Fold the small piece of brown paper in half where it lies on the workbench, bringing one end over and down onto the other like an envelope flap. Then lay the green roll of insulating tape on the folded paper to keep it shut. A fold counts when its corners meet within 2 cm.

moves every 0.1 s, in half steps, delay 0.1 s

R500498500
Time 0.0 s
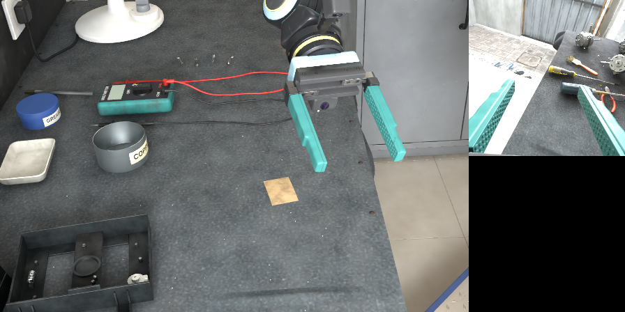C535 R525600389519533407403490477080e578519463

R501496504503498503500
R501494509506494508500
R499490516510488514500
R497490522515484519500
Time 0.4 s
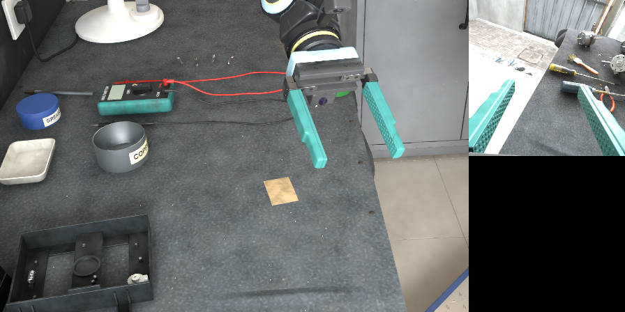C535 R525599391521538410405486472080e579518463

R498488527516480524500
R499490529517480524500
R497492530519480525500
R496494532519478525500
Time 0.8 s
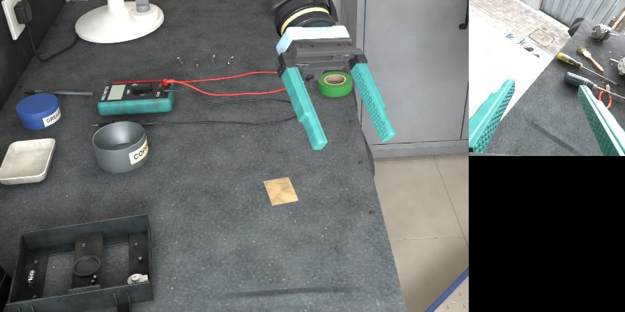C535 R524597397525553419414474456080e583517465

R496496534519478525500
R496498534519478525500
R496500534519480525500
R493502536519480525500
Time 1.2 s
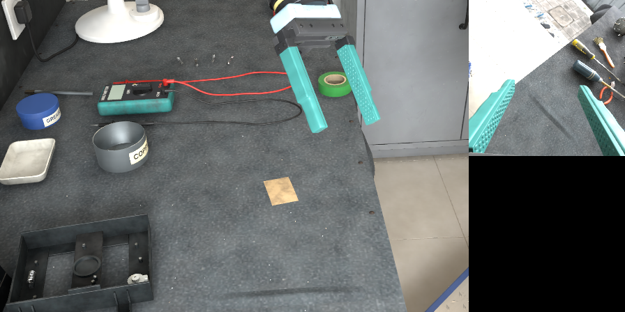C535 R523597404526569432428467439080e586516465

R492504537519478527500
R492506537519478527500
R492506537517480524500
R492508537519480525500
